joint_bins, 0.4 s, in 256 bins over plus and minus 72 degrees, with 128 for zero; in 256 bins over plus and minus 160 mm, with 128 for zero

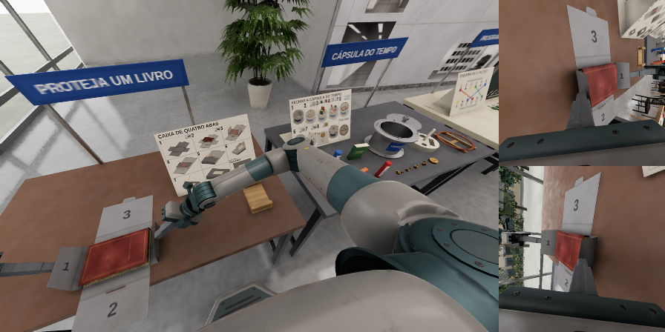R joints 65 17 -101 107 -129 30 -77, 458 202 67, 2 78 -62, -2 -62 -78, 0. L joints 63 79 -93 79 -44 70 -22, 465 516 67, -2 -67 -74, -2 -74 67, 0. Torso joints 764. Base. Camera 129 -25 688, 63 -24 -74, -36 -93 0

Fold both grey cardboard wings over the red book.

129 133 127 132 129 127 127 0 128 128 128 128 128 128 128 1 128 128 128 128
